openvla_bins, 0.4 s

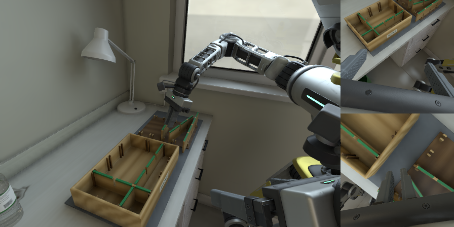R -5 38 701, -34 89 31, -51 -45 73, 14. L 123 118 269, -36 24 90, 93 0 37, 110. Camera 492, 4 -88 -47

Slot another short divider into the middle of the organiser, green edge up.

162 104 180 132 86 95 32 128 128 128 128 128 128 255
